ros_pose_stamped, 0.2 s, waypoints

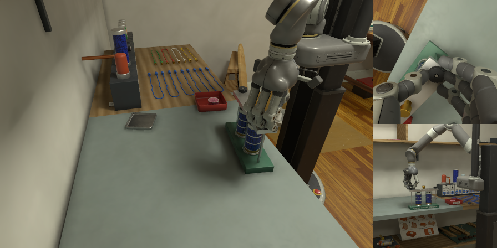R 437 420 189, 0 0 -100, 88 47 0, 25, tips 0 -22 175, 30 15 176, 0 26 178, -30 15 176. Base. Camera 781 907 548, -19 -81 -56, -97 23 -1
pose: {position: {x: 0.4367, y: 0.4203, z: 0.1888}, orientation: {x: -0.513, y: -0.859, z: 0.002, w: 0.000}}
gripper: {position: 0.0251}
thumb: {thumb_x: 0.0000, thumb_y: -0.0223, thumb_z: 0.1745}
index: {index_x: 0.0303, index_y: 0.0147, index_z: 0.1756}
middle: {middle_x: 0.0000, middle_y: 0.0261, middle_z: 0.1782}
ring: {ring_x: -0.0303, ring_y: 0.0148, ring_z: 0.1755}
base: {forward: 0.0000, left: 0.0000, turn_left: 0.000}

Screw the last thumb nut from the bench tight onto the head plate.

pose: {position: {x: 0.4377, y: 0.4223, z: 0.1887}, orientation: {x: -0.699, y: -0.715, z: 0.002, w: 0.001}}
gripper: {position: 0.0102}
thumb: {thumb_x: 0.0000, thumb_y: -0.0113, thumb_z: 0.1709}
index: {index_x: 0.0303, index_y: 0.0140, index_z: 0.1756}
middle: {middle_x: 0.0000, middle_y: 0.0140, middle_z: 0.1751}
ring: {ring_x: -0.0303, ring_y: 0.0142, ring_z: 0.1756}
